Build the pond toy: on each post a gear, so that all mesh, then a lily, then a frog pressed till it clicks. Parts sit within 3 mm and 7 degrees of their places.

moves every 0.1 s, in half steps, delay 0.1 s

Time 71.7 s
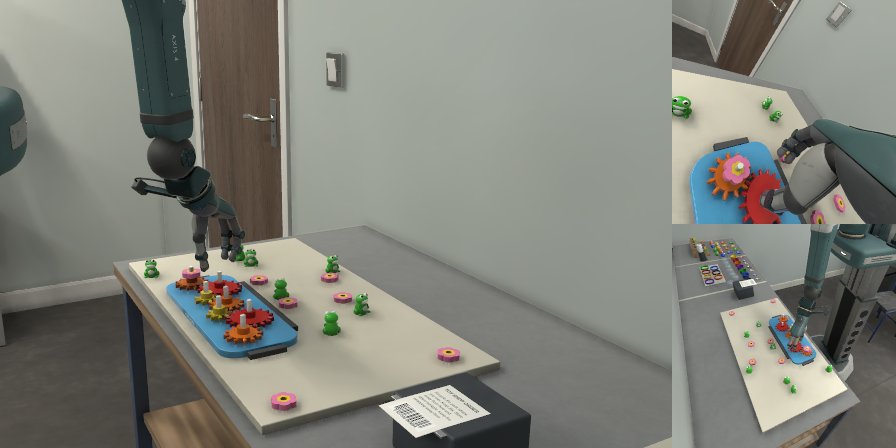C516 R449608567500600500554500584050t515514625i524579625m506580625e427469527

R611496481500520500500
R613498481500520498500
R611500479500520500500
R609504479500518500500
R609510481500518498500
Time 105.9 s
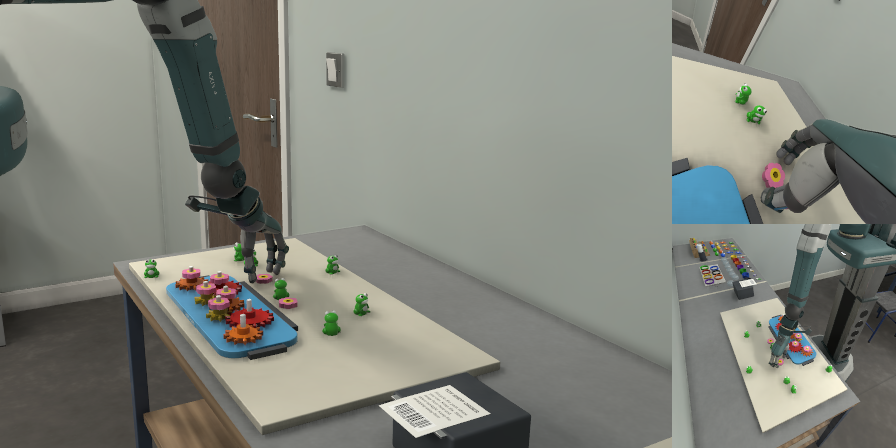C516 R465621584500600500556500583045t515517625i524577625m507577625e433487529

hold
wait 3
R500502500t500506500i500495500m500495500
hold
R500502498t500506500i500495500m500495500
Rt500505500i500495500m500495500
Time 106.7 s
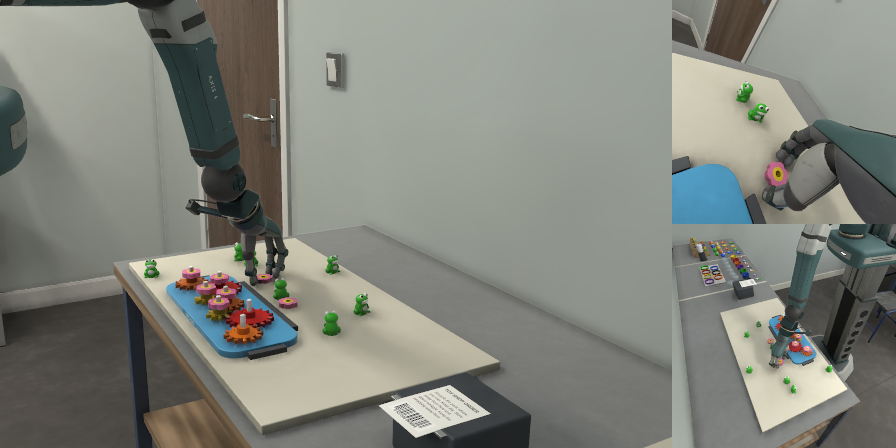C516 R465622584500600500556500583037t515521625i524573625m507573625e433489529

Rt500505500i500495500m500495500
Rt500506499i500495500m500495500
Rt500502499i500495500m500500499
Rt500506499i500499500m500498499
Rt500510498i499498499m500496499
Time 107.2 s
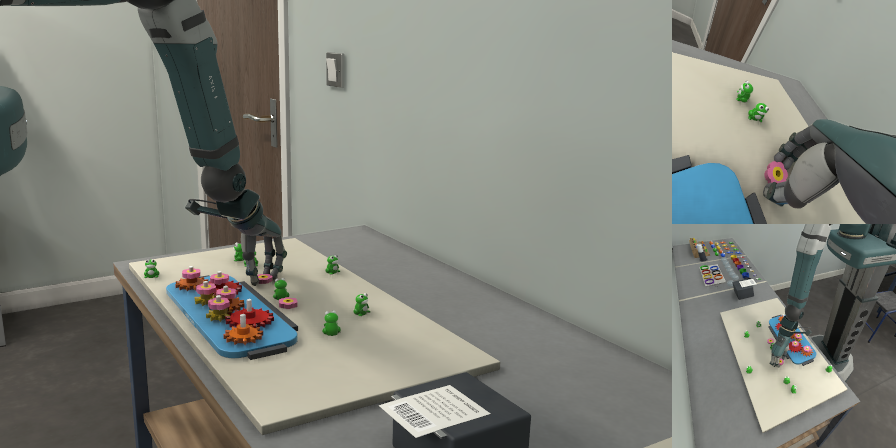C516 R465622584500600500556500583030t515523625i524567626m507568626e433488529

hold
R502498500
R502484498i500497499
R500468490t501508498
R499452470500504500500
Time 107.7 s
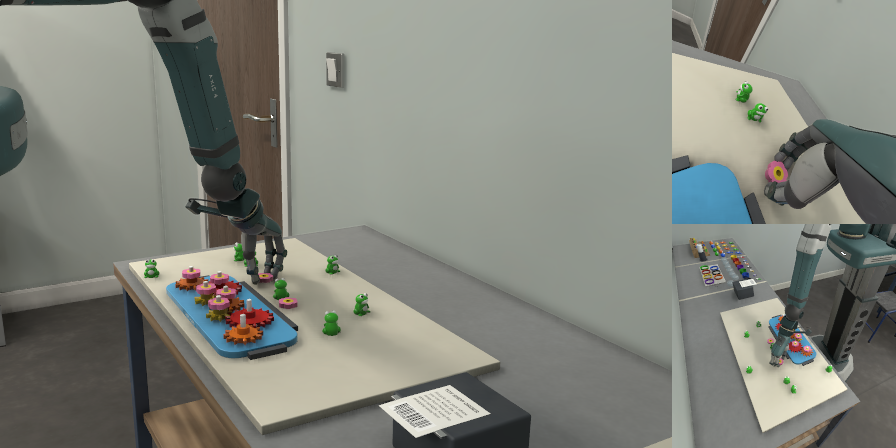C516 R466621584500600500556500583029t515525625i523568625m507569626e433487529

R500446446500506502500
R501454426500508500500
R500468414498510500500t501509498i499496499m499495498
R500480408498512502500t501511498i499495499m499494498
R502488404500514500500
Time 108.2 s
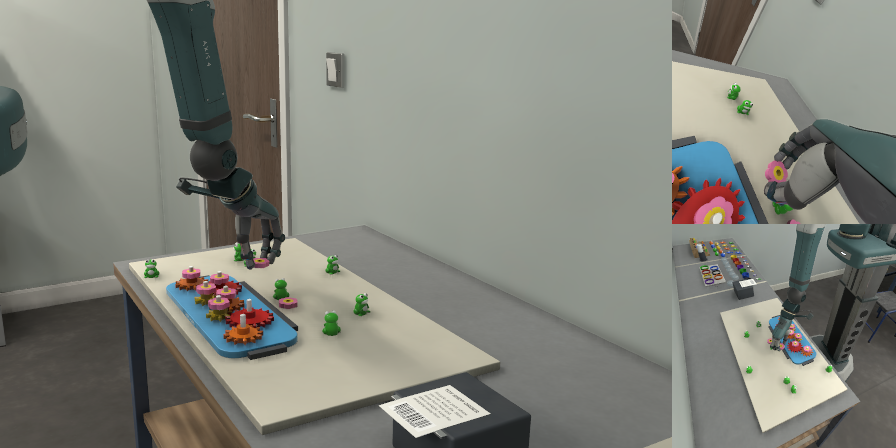C516 R465609568500600500561500579028t515525624i524568625m507569626e435472523

R502496400500514500500
R502498400498516500500
R502500402498516500500t500511498
R502502408500516500500
R501502422500514500500
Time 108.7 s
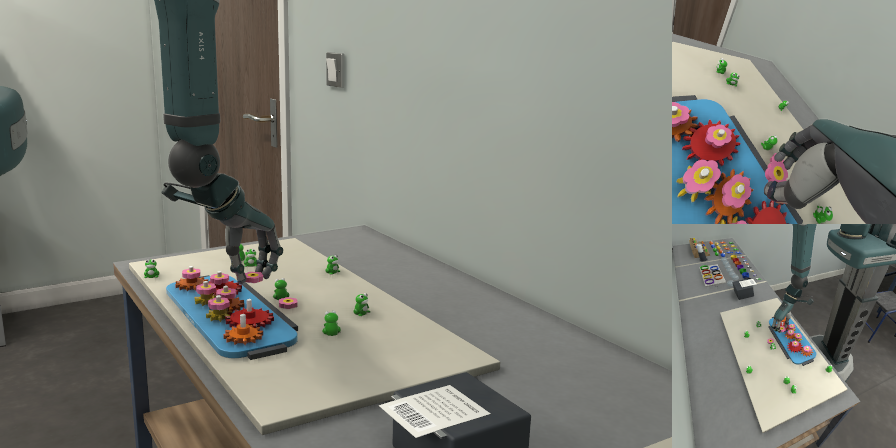C516 R465607542500600500572500570028t516525624i523568625m506568625e442467514

R501502440498512500500
R502502464t500507498i500497499m500496498
R501502482500504500500
R502502494500502500500
Rm500496499
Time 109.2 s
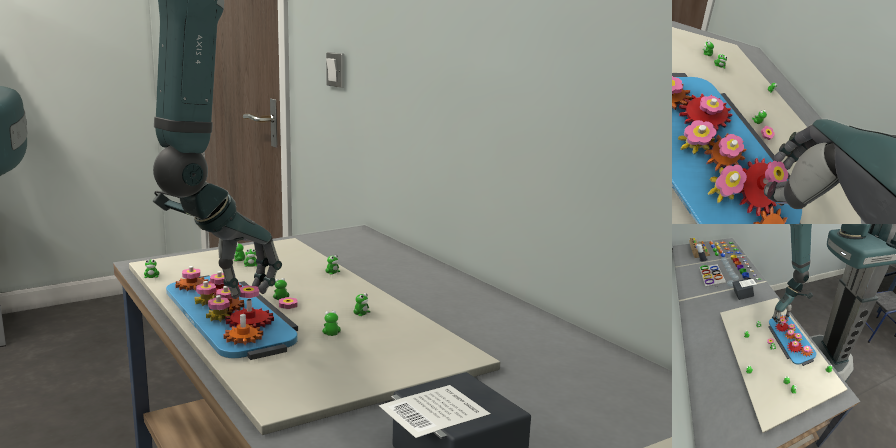C516 R465608528500600500578500563028t515524624i524568625m506568625e447467509

hold
hold
hold
R498502498
R496506498
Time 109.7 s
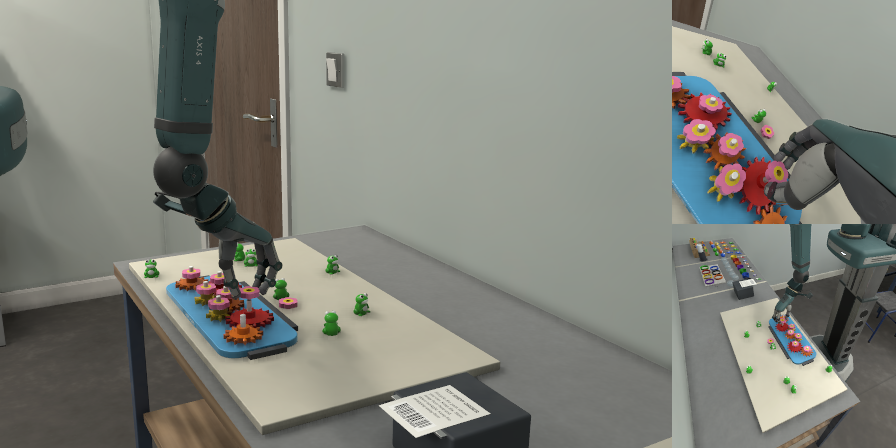C516 R465608528500600500578500563028t515525624i524568625m506569625e447467509

R498510498
R500512500
R500518500
R500522500
R498520498t500509499i499496500m500495499
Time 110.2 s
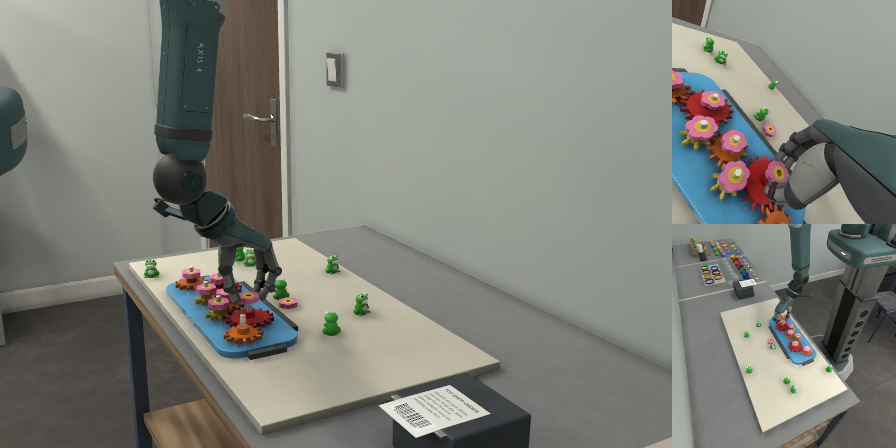C516 R465611528500600500578500563028t515525624i524568625m506569625e448470509

R498514498
Ri499495499m500494498
Rt500510498i499494499m500493498
hold
hold
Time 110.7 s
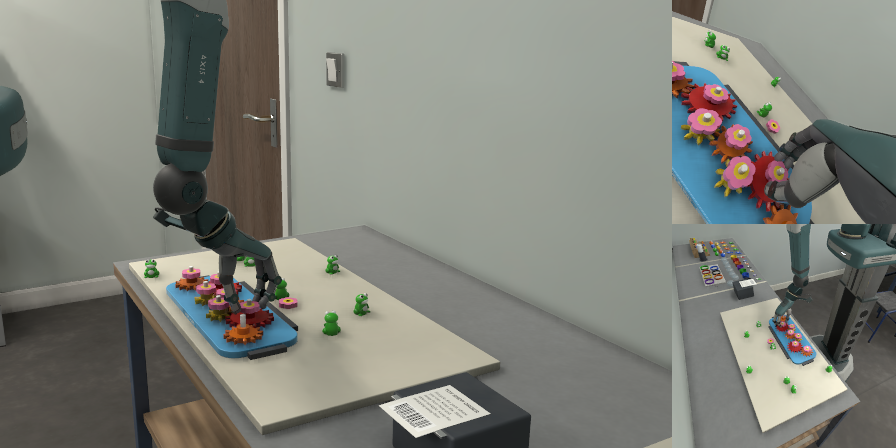C516 R465614528500600500578500563028t515525625i523568625m506569625e449473510

Rt500505499i500497499m500497499
Rt501500500i500500499m500499500
R500496500t500498500i500502500m500502500
R500490502t500496500i500504500m500504500
R504480510t500492500i500507500m500507500
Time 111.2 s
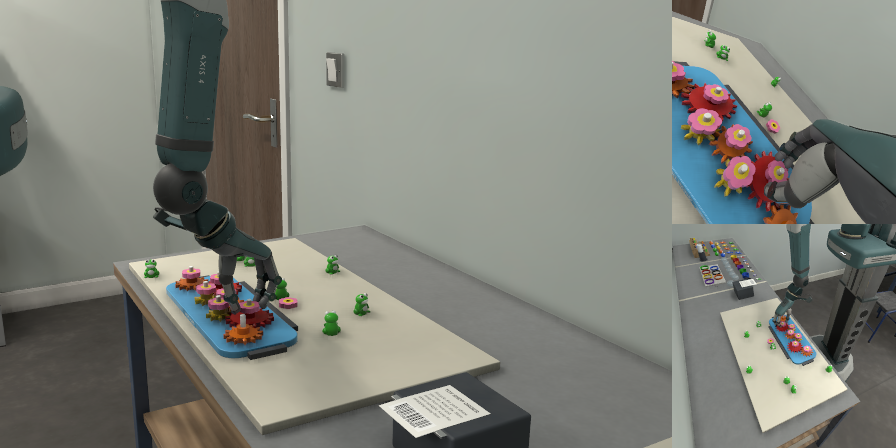C516 R465614528500600500578500563031t515524625i524570625m506570626e449473510

R515470521500498500500t500494500
R532470549500496500500i500503500m500502500
R547478574500494500500
R554494586500492500500
R554508588500492500500
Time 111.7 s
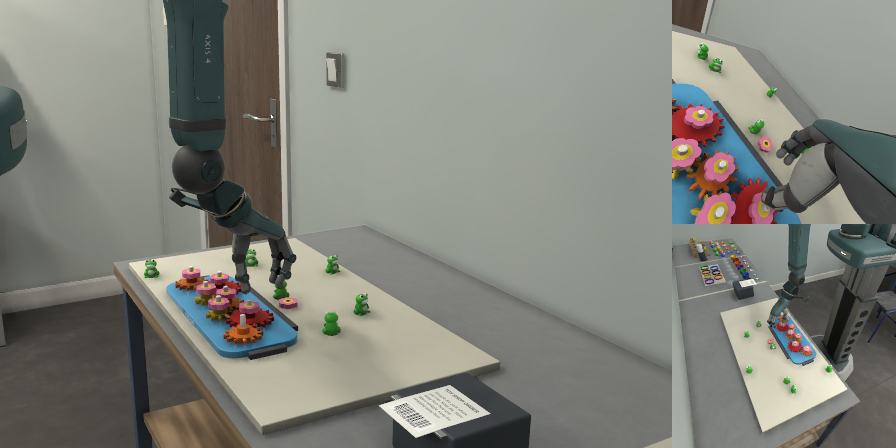C516 R471608538500600500576500565044t515517625i524576625m506576626e446467511

R543528570
R530544549500498500500
R515542525
R504526510
R500510502502500498500
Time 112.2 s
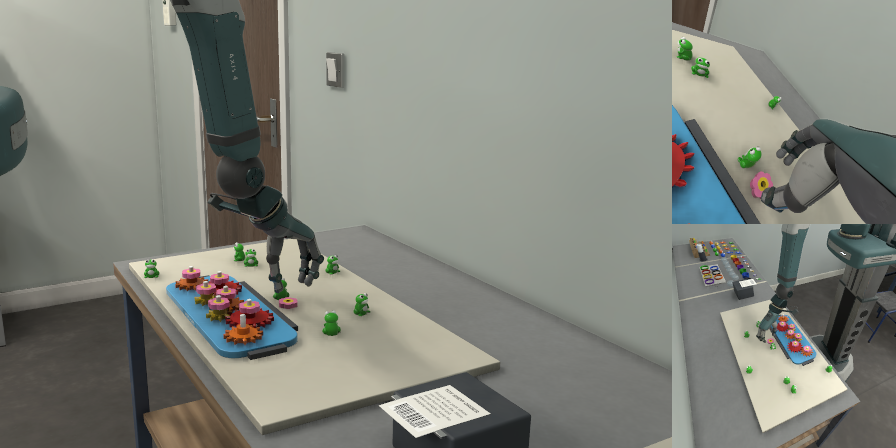C516 R481615554499600499573501568044t515517625i524576625m506576626e446478515

hold
hold
hold
hold
R500512500
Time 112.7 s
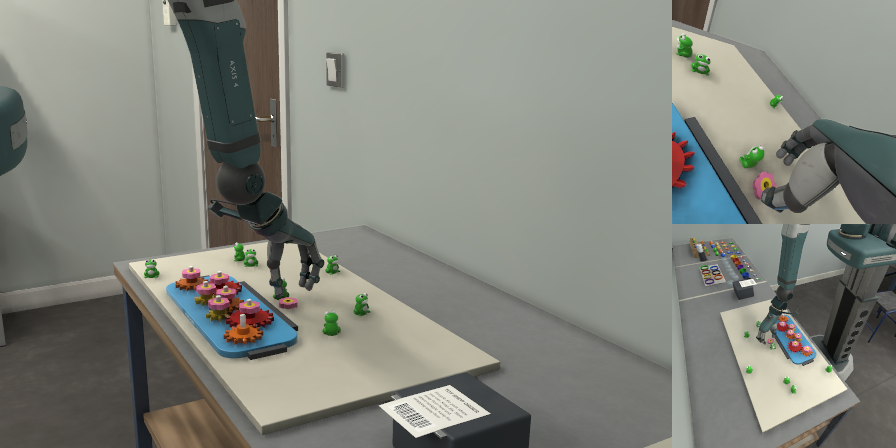C516 R482617555500600500573500568044t515517625i524576625m506576626e446479516

R502520500
R502518500
R500512498
R504504502
R508502508t500501500
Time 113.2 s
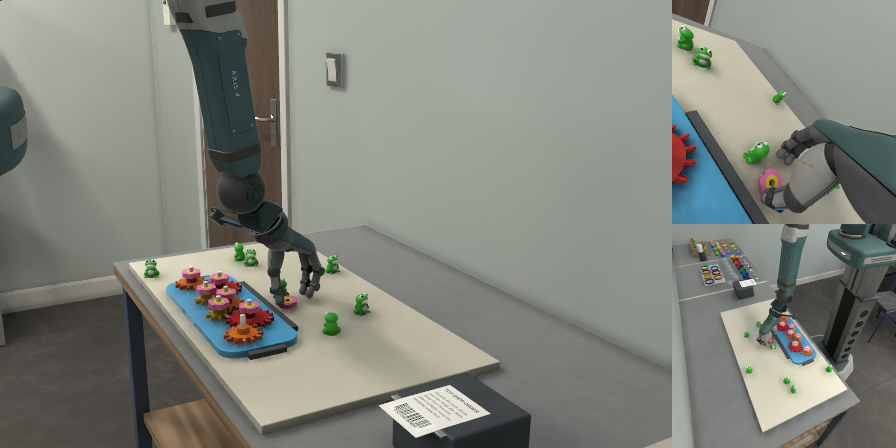C516 R482620554500600500573500568044t515517625i524576625m506576626e447483516

R510502510
R510502510
R510502510t500503499
R510502510
R504498506t501504499
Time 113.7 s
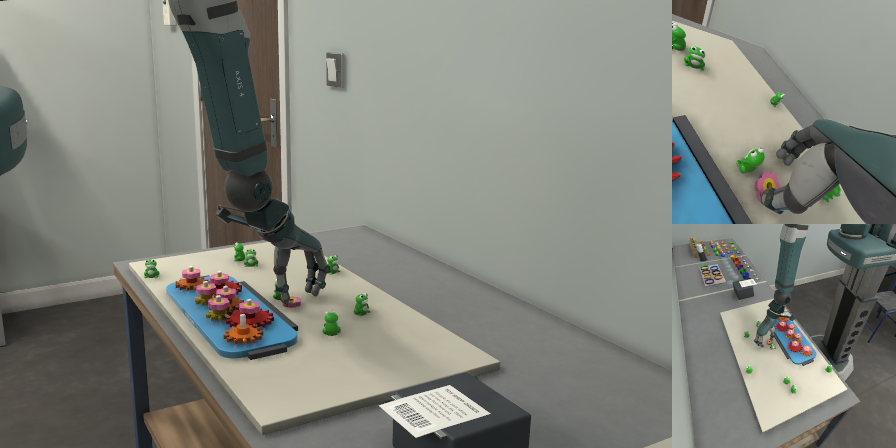C516 R484620557500600500573500568044t515517624i524576625m506576626e447483516

R498490498
R487486489t500501500
R481486483t500499501
R487490489
hold
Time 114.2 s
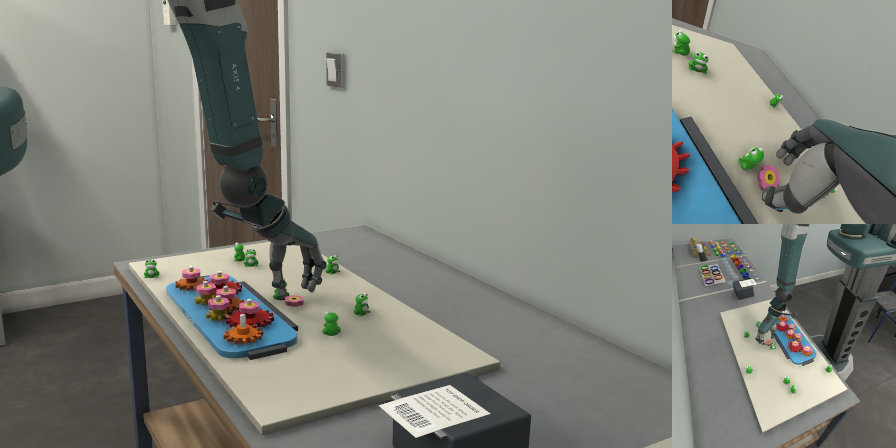C516 R482618555500600500573500568043t515518624i524576625m506576626e446481516

R500500498
hold
hold
hold
R500508502t500499500i500501500m500501500
R500518504
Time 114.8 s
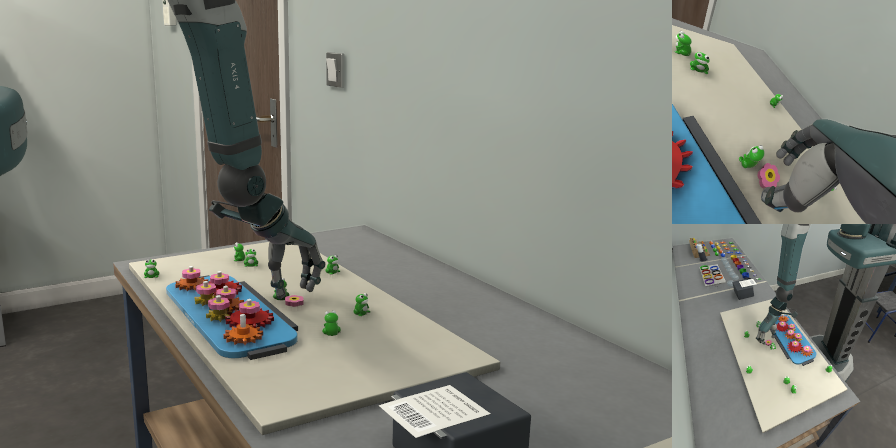C516 R482618555500600500573500568043t515518625i524576625m506576626e446480516

R500520502
R500518500
R500510500
hold
hold
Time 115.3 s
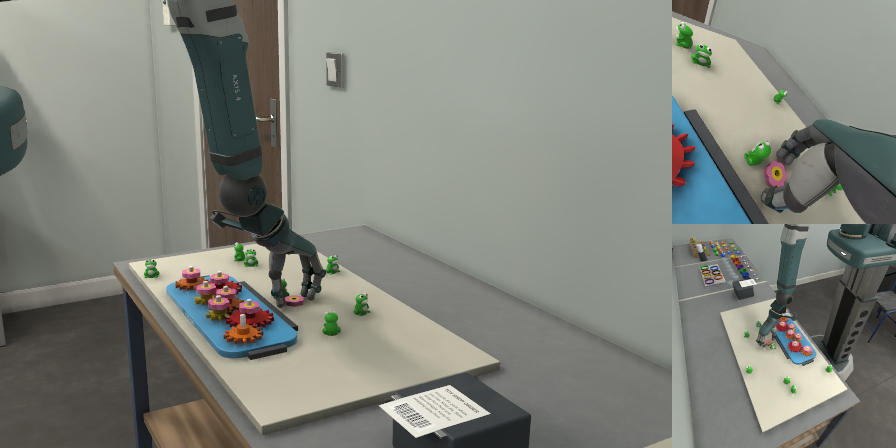C516 R482622555500600500573500568044t515517625i524577625m506577626e447484517

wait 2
R500502500t500506500i500495500m500494500
hold
R500502500i500495500m500494500
Rt500505500i500495500m500494500
Rt500505500i500495500m500494500
Rt500505500i500495500m500494500
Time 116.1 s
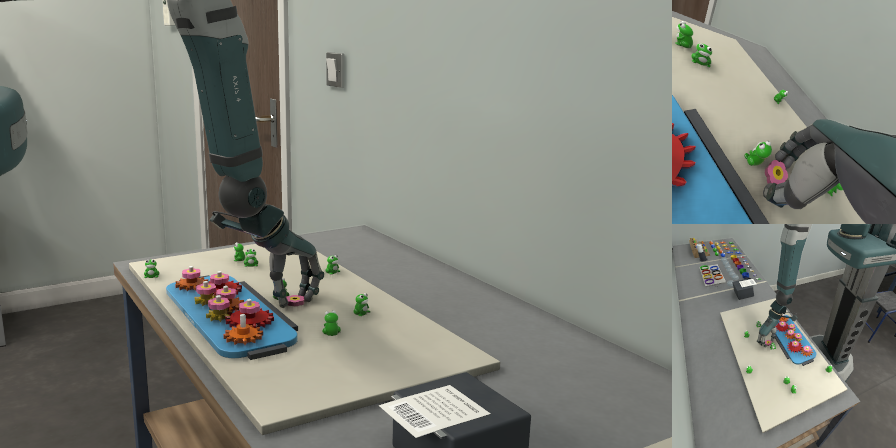C516 R482622555500600500573500568032t515523625i524571625m506570626e447485517

Rt500503499i500499500m500497499
Rt500508498i500498499m500496498
Rt501512497i499496499m500495498
hold
Ri499494499m500493498
hold
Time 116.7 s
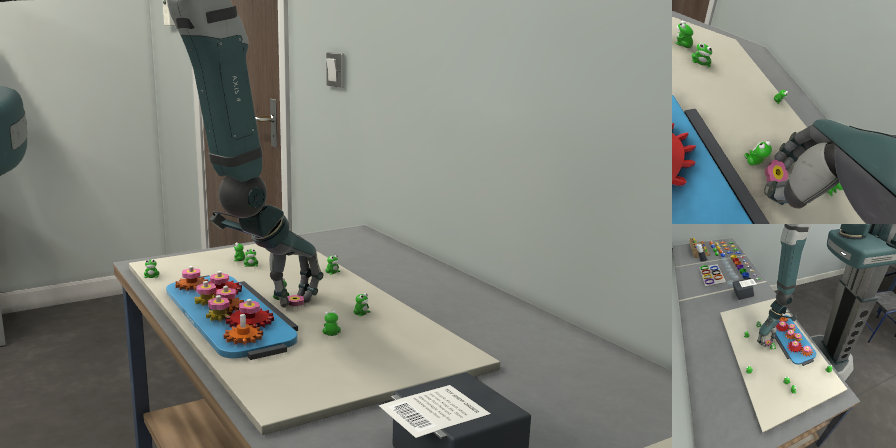C516 R482622555500600500573500568028t515525624i524569626m507568626e447485517

R500492498
R498474496
R493456482
R484444461500502500500
R475446439500506500500
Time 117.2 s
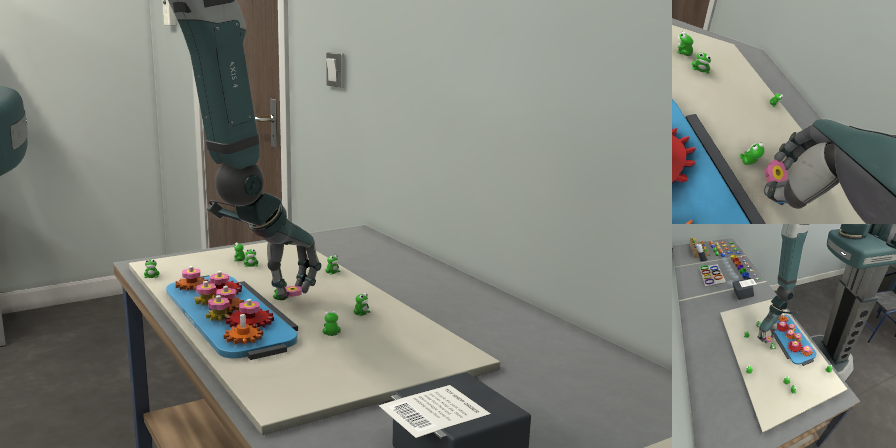C516 R481615552500600500573500568028t515525624i524569626m507568626e446479516

R471460423500508502500
R466476413498510502500
R464488409500512500500
R464496407500512500500
R466500407498514500500
